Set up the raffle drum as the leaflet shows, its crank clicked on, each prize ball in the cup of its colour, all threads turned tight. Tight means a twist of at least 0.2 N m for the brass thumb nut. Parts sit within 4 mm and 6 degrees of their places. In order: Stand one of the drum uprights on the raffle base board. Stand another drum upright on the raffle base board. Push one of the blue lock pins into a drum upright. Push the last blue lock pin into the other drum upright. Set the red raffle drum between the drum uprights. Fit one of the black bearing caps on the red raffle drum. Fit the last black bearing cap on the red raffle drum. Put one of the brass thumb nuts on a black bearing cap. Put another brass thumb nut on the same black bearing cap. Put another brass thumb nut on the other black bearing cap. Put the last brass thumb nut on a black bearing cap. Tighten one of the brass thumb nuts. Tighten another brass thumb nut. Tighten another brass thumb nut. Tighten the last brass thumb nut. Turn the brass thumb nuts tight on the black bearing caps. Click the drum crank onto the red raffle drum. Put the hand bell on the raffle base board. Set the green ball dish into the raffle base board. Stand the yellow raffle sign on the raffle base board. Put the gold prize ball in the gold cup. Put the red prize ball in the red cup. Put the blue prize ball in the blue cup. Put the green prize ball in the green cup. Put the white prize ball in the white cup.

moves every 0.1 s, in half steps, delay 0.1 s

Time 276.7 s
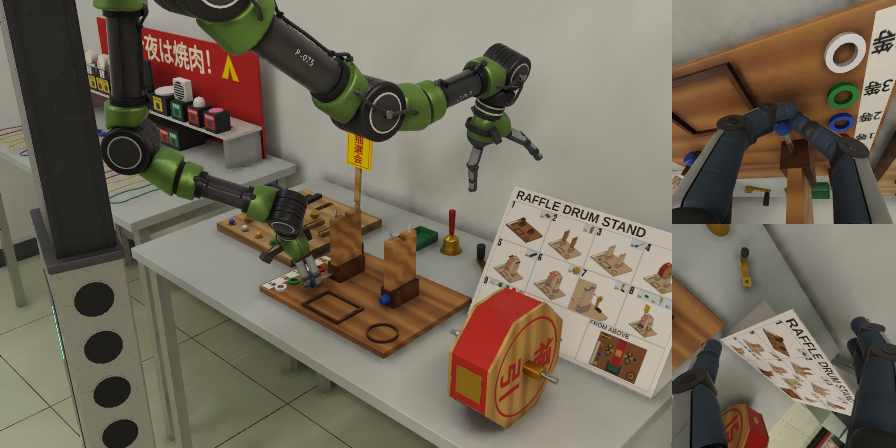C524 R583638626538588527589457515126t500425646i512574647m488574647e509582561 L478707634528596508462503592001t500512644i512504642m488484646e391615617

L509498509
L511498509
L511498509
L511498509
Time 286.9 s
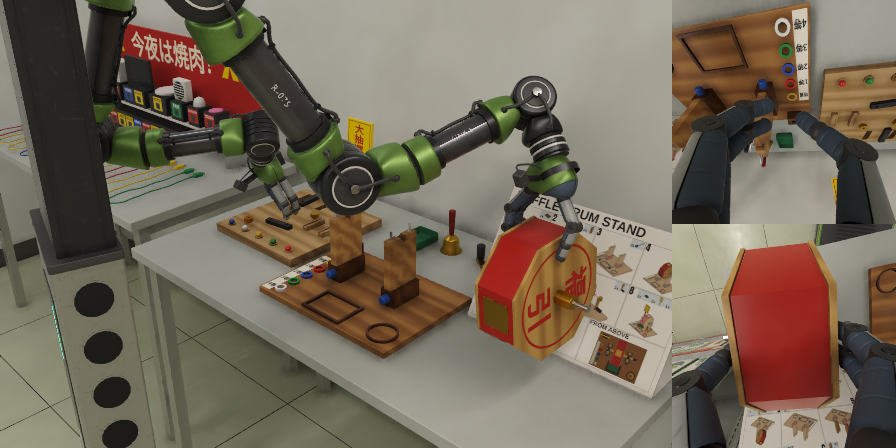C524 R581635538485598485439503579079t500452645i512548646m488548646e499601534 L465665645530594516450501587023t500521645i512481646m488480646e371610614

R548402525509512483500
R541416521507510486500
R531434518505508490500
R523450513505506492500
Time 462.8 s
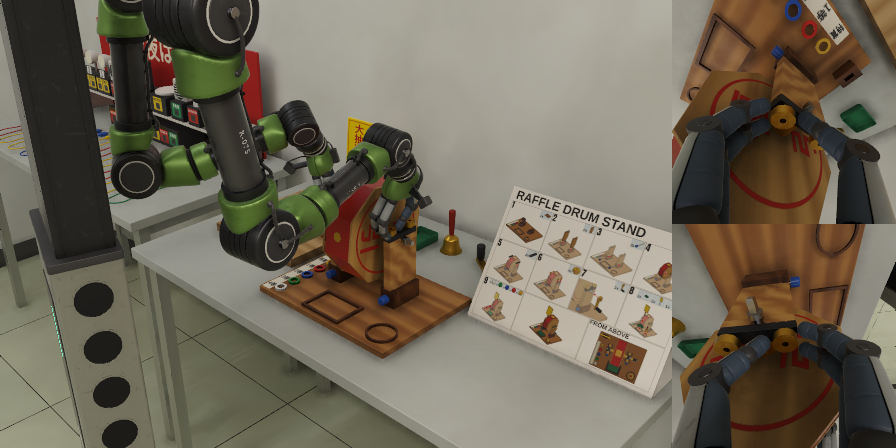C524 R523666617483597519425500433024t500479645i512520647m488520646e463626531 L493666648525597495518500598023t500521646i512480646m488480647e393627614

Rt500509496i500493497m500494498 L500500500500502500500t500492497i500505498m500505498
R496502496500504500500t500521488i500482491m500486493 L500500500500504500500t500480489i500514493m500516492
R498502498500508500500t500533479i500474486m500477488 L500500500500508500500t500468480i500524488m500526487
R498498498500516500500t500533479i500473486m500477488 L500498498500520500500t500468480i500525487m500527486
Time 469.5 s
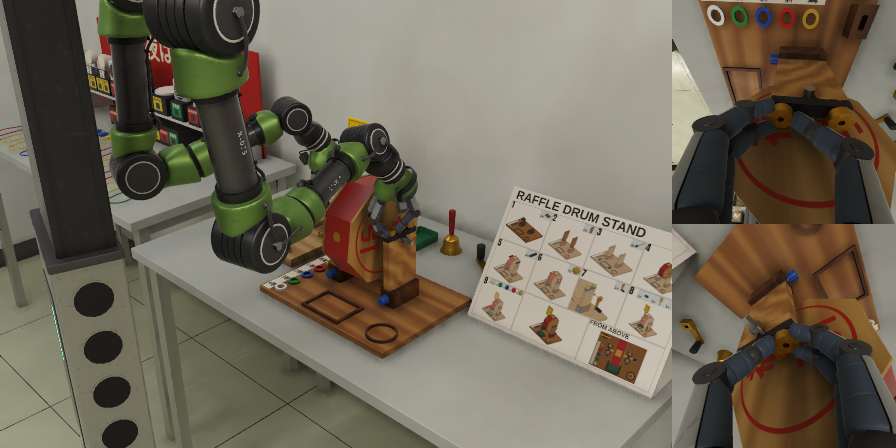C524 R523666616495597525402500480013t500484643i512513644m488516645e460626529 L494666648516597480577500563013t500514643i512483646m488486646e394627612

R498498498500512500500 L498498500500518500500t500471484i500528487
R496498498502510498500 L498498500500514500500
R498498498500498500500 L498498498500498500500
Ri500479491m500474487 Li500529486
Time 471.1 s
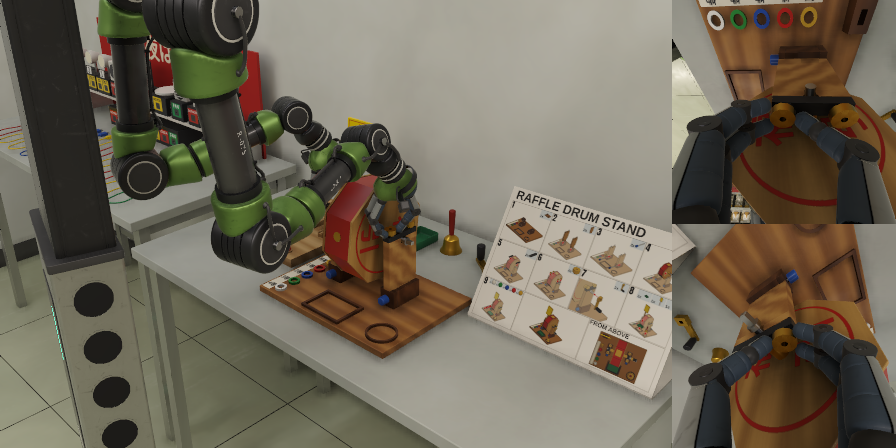C524 R523666617492597524404500471021t500480644i512517645m488519646e460626529 L494666648515597479580501560022t500519644i512479646m488482646e395627612

R502500500502444500500t500501499 Lt500499499
R500498500502442500500
R500498500502446500500
R500498500500462500500i500499500 Lt500499500
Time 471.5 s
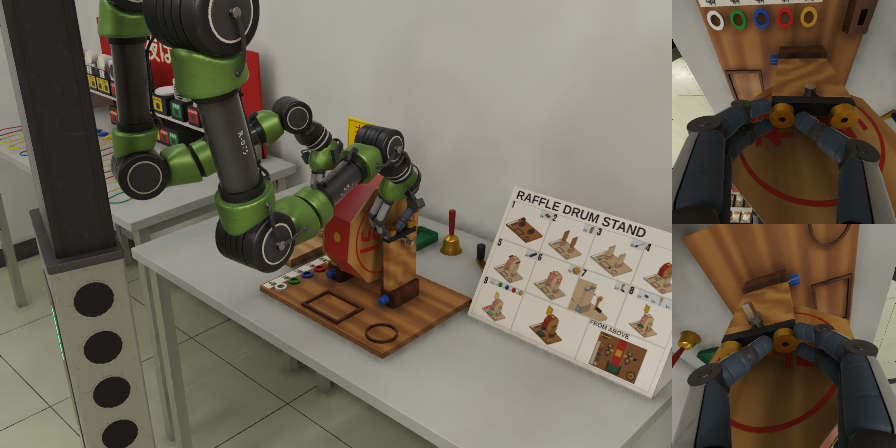C524 R523666617485597521418500443021t500480643i512518645m488519646e462626530 L494666648515597479580501560022t500519643i512479646m488482646e395627612

hold
R498498498500492500500
Rt500501500i500498499 Lt500498500
Ri500497499
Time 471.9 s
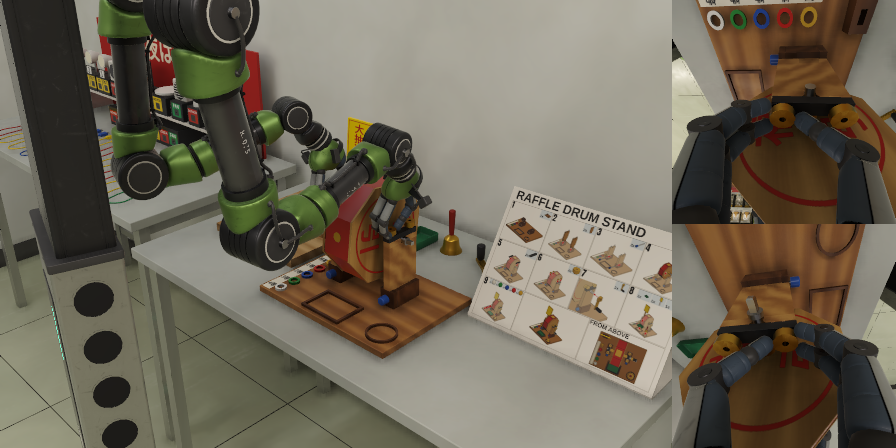C524 R523666617483597518426500433021t500480643i512518646m488519646e463626531 L494666648515597479580501560022t500519643i512479646m488482646e395627612

hold
Rt500495502i500502501m500494501
R500498496t500502501i500498500m500497500
R500498496500502500500t500516494i500487496m500487495
Rt500530485i500476490m500478489 Lt500499499
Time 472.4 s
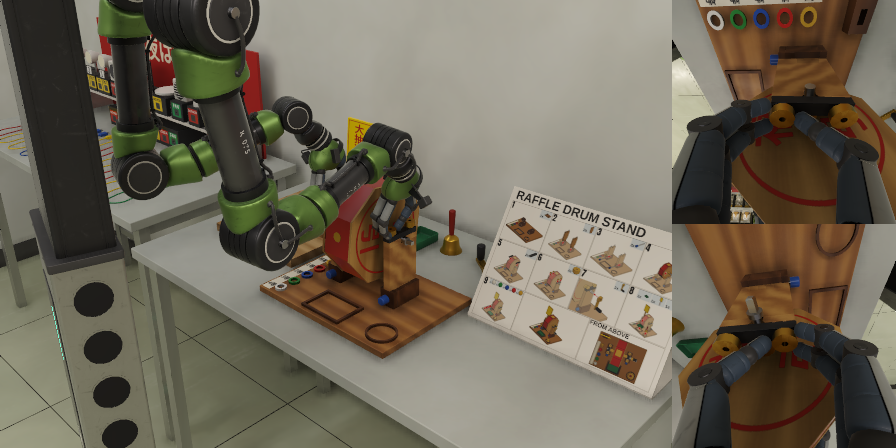C524 R523666617483597518426500433020t500480644i512518646m488516646e463626531 L494666648515597479580501560021t500519643i512479646m488482646e395627612

R500498498500504500500t500531482i500475488m500476488
R498498498500506500500t500530483i500473487m500476488
R498498498502514500500
R498496496502528498500t500529484m500477489
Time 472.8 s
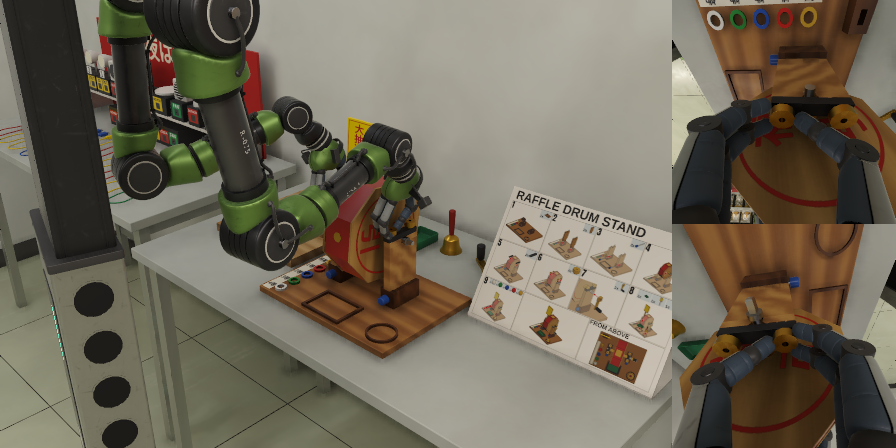C524 R523666617483597518424499435015t500483643i512517645m488514645e463626531 L494666648515597479580501560021t500519643i512479646m488482646e395627612

R498496496502534498500
R498496496502532498500
R500498498502524500500
R500498496502520500500 Lt500499500
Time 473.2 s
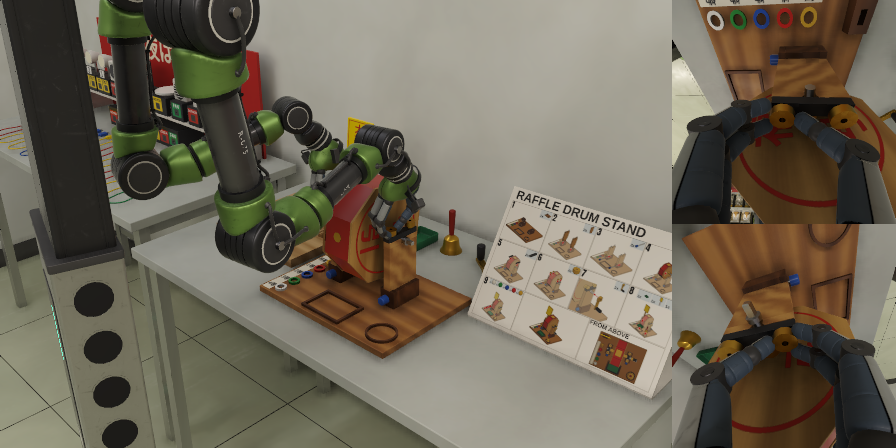C524 R523666617487597521415500448015t500483643i512516645m488514645e462626530 L494666648515597479580501560021t500519643i512479646m488482646e395627612

R500498496500518500500
R498498496500518500500m500481491
R498498496500518498500
R498498496502518498500
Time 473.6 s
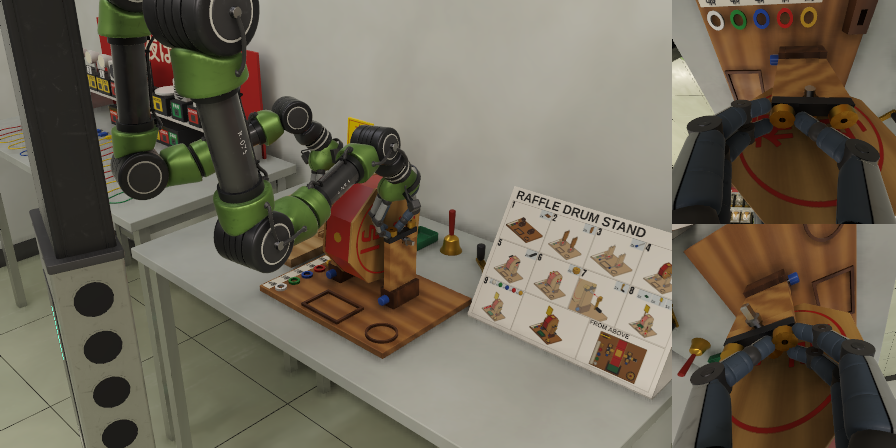C524 R523666617488597522410499456012t500483643i512516645m488510644e461626530 L494666648515597479580501560021t500519643i512479646m488482646e395627612

R498498496502518498500
R498498496502518500500
R498498496500518500500
R498498496500518500500
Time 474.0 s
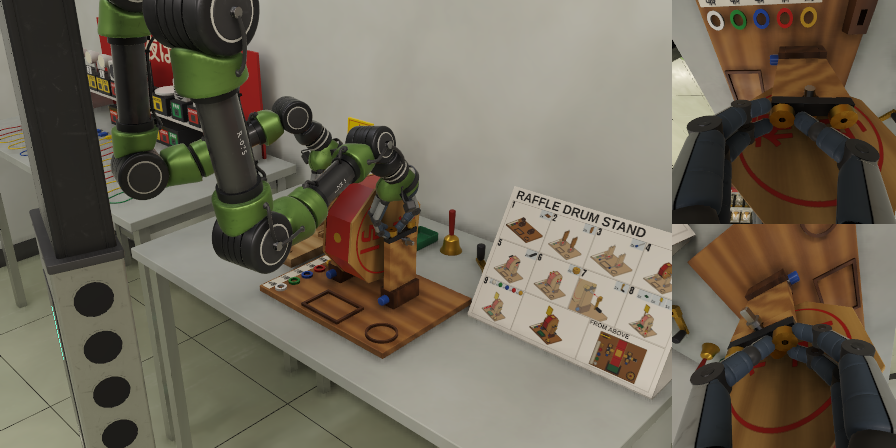C524 R523666617491597524406500465013t500483643i512516645m488510644e460626529 L494666648515597479580501560021t500519643i512479646m488482646e395627612

R498498496500518500500
R498498496502518500500
R498498498502518500500
R498498498502516498500
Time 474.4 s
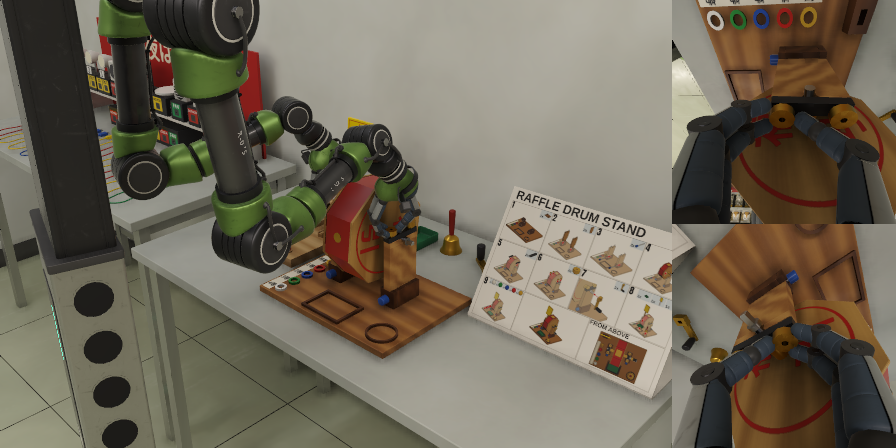C524 R523666616493597524403499474013t500483643i512515645m488512645e460626529 L494666648515597479580501560021t500519643i512479646m488482646e395627612

R498498498500516500500
R498498498500516500500
R498498498500514500500
hold
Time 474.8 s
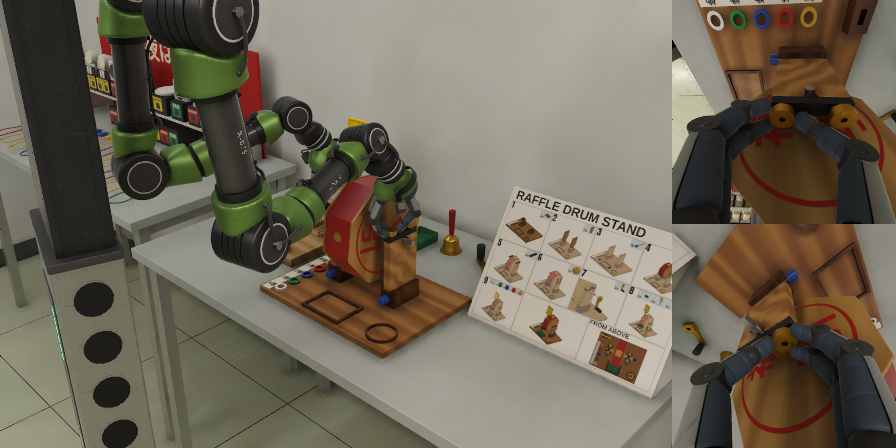C524 R523666616495597525401499483013t500483643i512514644m488512645e460626530 L494666648515597479580501560021t500519643i512479646m488482646e395627612

hold
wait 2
Rt500516493i500487495m500489495
R496498498502498500500t500501500i500499500m500499500
R496498498502496500500t500499500i500501500m500501500
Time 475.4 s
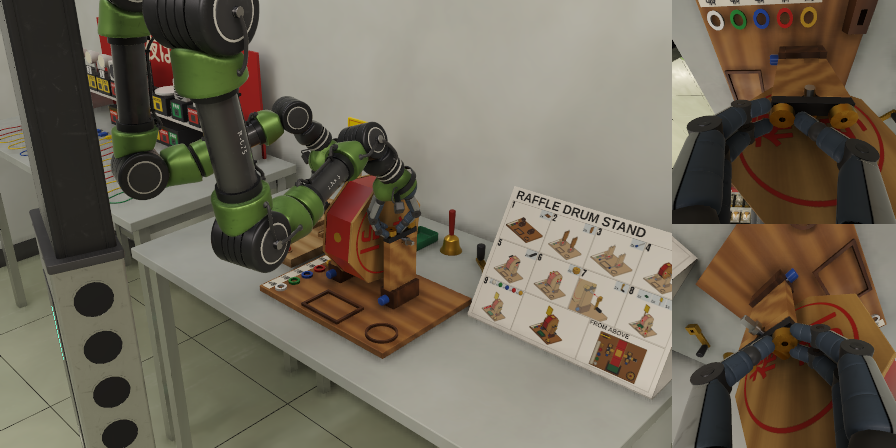C524 R523666617496597525401499485014t500483643i512515645m488513645e460626530 L494666648515597479580501560021t500519643i512479646m488482646e395627612

Rt500498500i500502500m500502500
R498498498500494500500i500502500
R500498498500488500500 Lt500498500
R500498498500474500500
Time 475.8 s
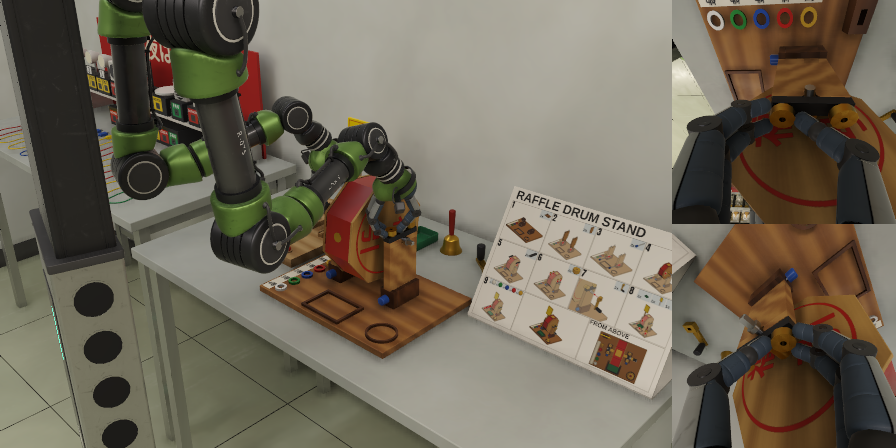C524 R523666616495597525402499482019t500479644i512517645m488515645e460626529 L494666648515597479580501560021t500519643i512479646m488482646e395627612

R500498498500458498500
R500498500500446498500 Lt500499500
R500498500500440500500t500501499
R500498500500440500500
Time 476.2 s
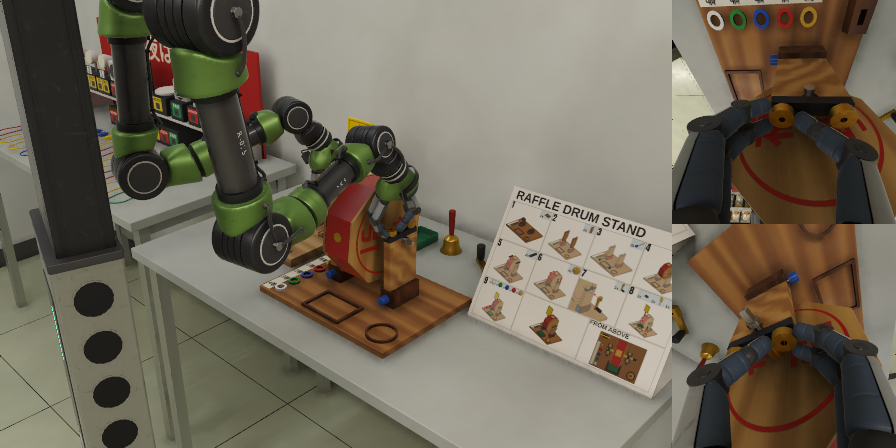C524 R523666617490597523408500460020t500479643i512518645m488515645e460626529 L494666648515597479580501560021t500518644i512479646m488482646e395627613

R500498500502442500500
R500498500502458500500
Lt500499499
R500498498
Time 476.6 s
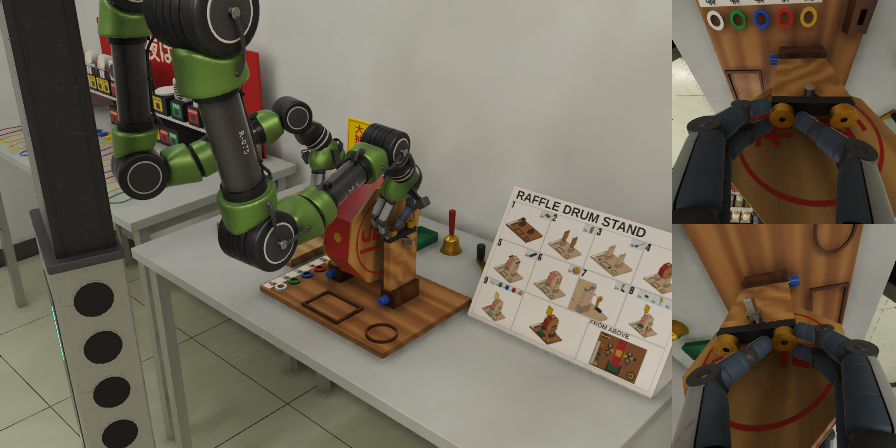C524 R523666617483597519424500435020t500480643i512518645m488515645e463626530 L494666648515597479580501560021t500518644i512479646m488482646e395627612

Ri500498499
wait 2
Rt500502503i500503501m500498501
R500500498t500506503
R500500498500502500500t500507502m500500501
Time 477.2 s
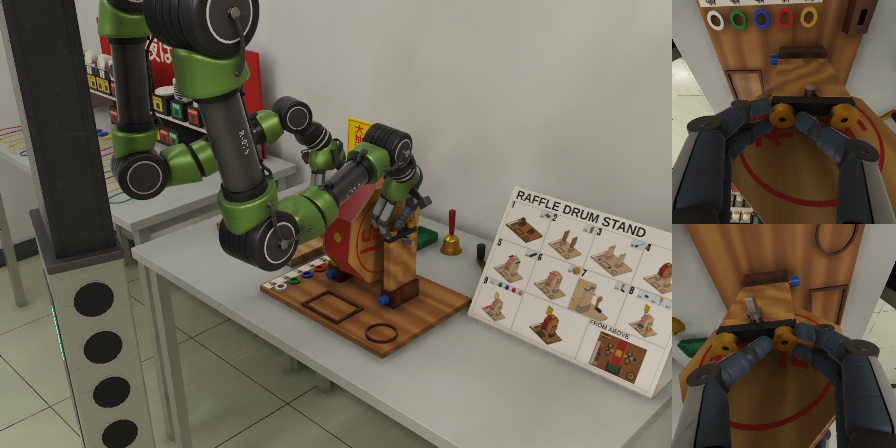C524 R523666617483597519425500433020t500480643i512519645m488515646e463626530 L494666648515597479580501560021t500519643i512479646m488482646e395627612

R498500498500504500500t500502499i500497500m500496499
R498500496500506500500t500512493i500487496m500486494
R496500496500508500500t500524485i500477491m500476488
R498500498500520498500t500530481i500475489m500473486
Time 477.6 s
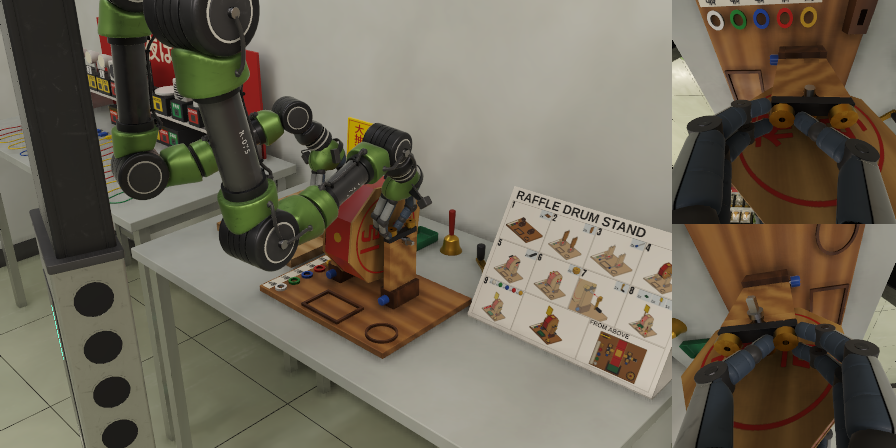C524 R523666617483597519424500435016t500483645i512518646m488514646e463626530 L494666648515597479580501560021t500519643i512479646m488482646e395627612

R498498498500532498500t500526485i500479491m500478489
R498498496500542500500t500530482i500474489m500474487 Lt500499500
R498496496500548500500t500528484i500472488m500481491
R498496496500550500500i500471487m500484492
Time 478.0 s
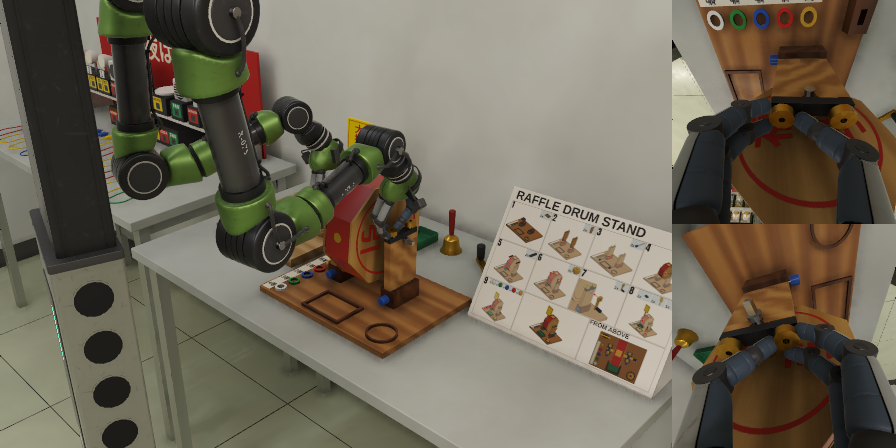C524 R523666617486597521415500447009t500486642i512518645m488506643e462626530 L494666648515597479580501560021t500519643i512479646m488482646e395627612

R498496496502548498500
R498498494502540498500
R498498498500496500500
Ri500469485m500487493
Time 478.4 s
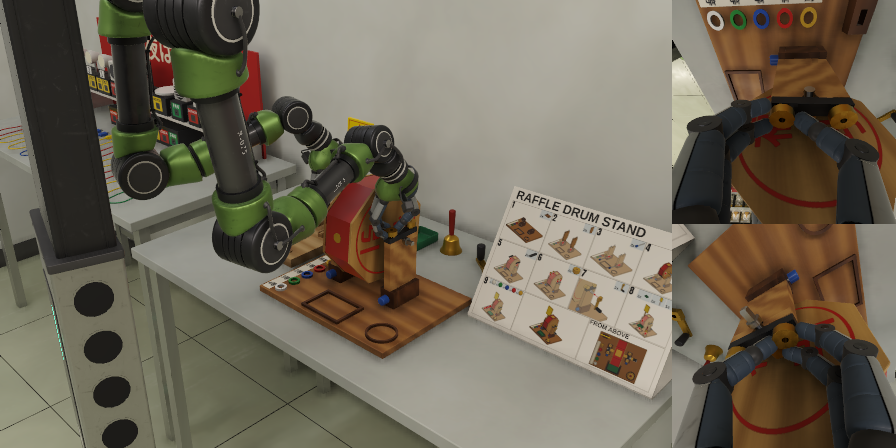C524 R523666617492597524405500470009t500485642i512519646m488504643e460626529 L494666648515597479580501560021t500519643i512479646m488482646e395627612

Ri500469485m500493496
Ri500467485m500493497
hold
Rt500522488i500473488m500495497
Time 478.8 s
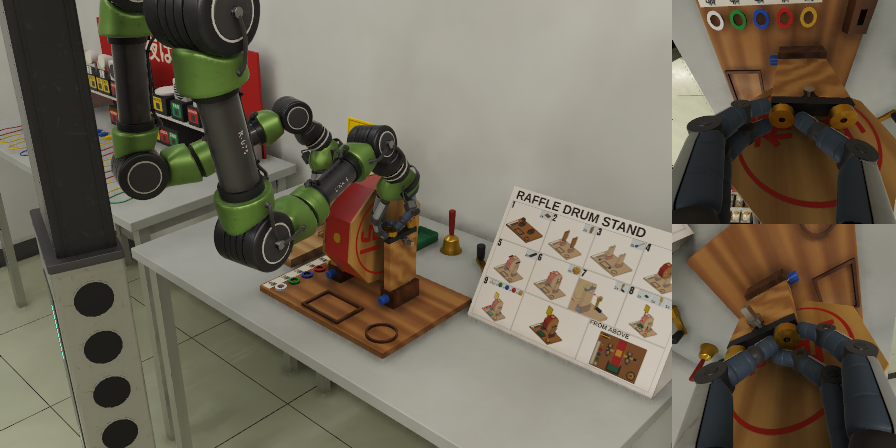C524 R523666617490597523407499463003t500487642i512520646m488494638e461626530 L494666648514597479580501560021t500518643i512479646m488481646e395627612

R496498494t500509497i500489497m500499499
R495496492502500498500t500499500i500501500m500501500
Rt500498500i500502500m500503500
R497498492t500498499i500503500m500504500
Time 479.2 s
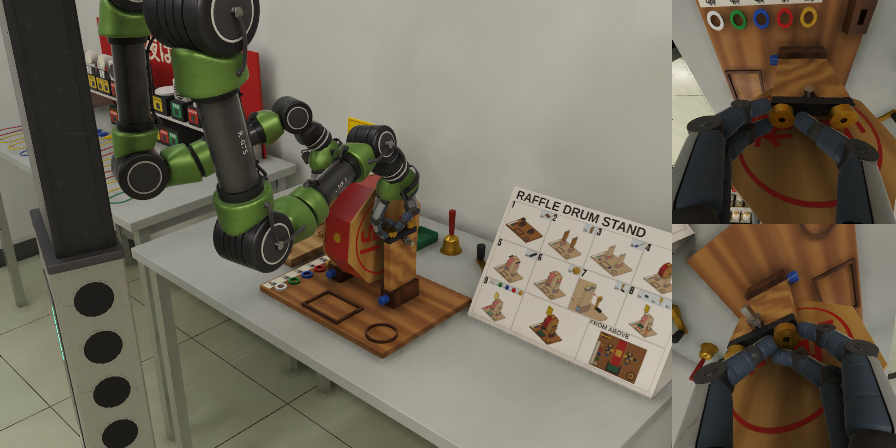C524 R523666617490597523407499463006t500484643i512521647m488494638e461626530 L494666648515597479580501560021t500518643i512479646m488482646e395627612

R498498494502496500500t500498499i500504500m500505500
R498498494500490500500i500502500m500504501
R498498496500482500500i500499500m500504502
R498498496500474500500m500505502
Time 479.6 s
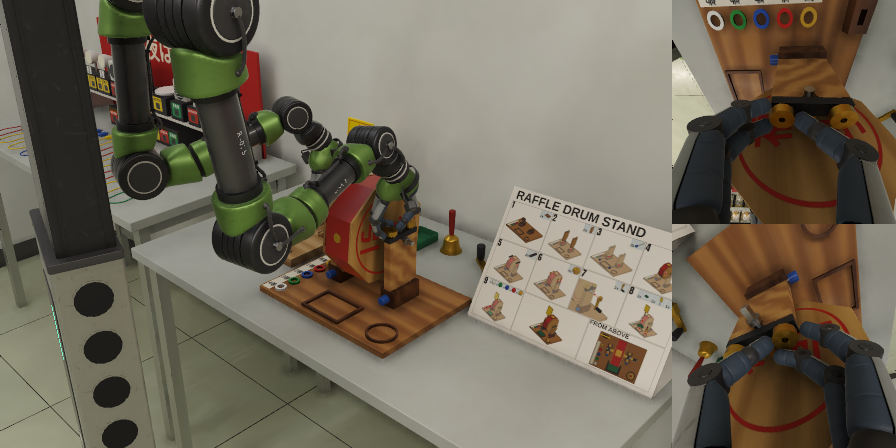C524 R523666617490597523408500461012t500481643i512524647m488496637e460626529 L494666648515597479580501560021t500519643i512479646m488482646e395627612

R498498496500468500500
R500500496500464500500m500506502
R500500496500464500500t500502500
R500500496500466500500m500507503
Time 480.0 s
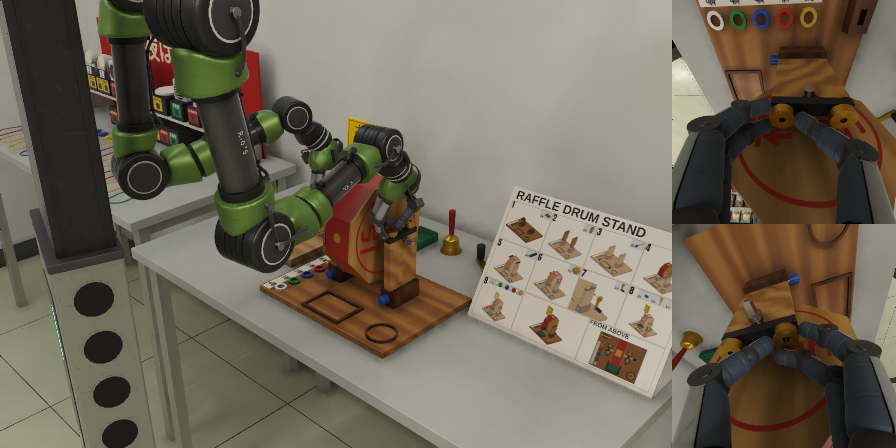C524 R523666617486597521416500446011t500481642i512522647m488497637e461626529 L494666648515597479580501560021t500519643i512479646m488482646e395627612

R498498496500474500500t500502500
Rm500508504
Lm500501499
hold
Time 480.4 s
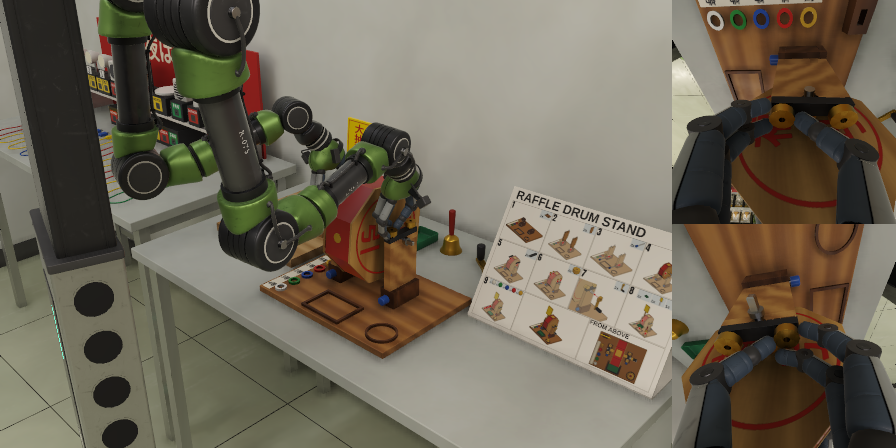C524 R523665617483597519424500435010t500483642i512523647m488499637e463626530 L494666648515597479580501560021t500519643i512479646m488482646e395627612

R498502496m500506504
Rt500501500m500506504
Rt500494503i500492500m500514510
R498506496t500499502i500496499m500513508
R498508496t500513495i500486495m500502503 Lm500500501
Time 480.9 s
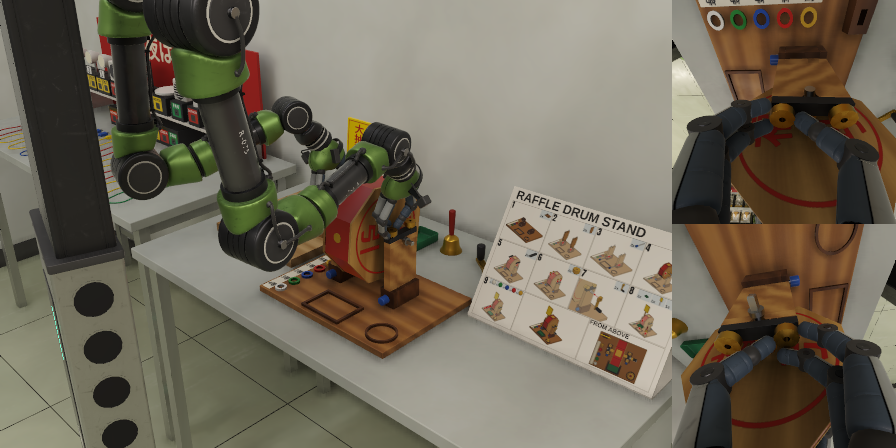C524 R523665617483597519424500435011t500482643i512522647m488500639e463626530 L494666648515597479580501560021t500519643i512479646m488482645e395627612

R498510496t500528485i500476489m500493497
R498508496500502500500t500530482i500473487m500490495
R498508496500504500500i500472487m500489496 Lt500499499
R498504496500512500500t500525486i500469486m500493497 Lm500500499
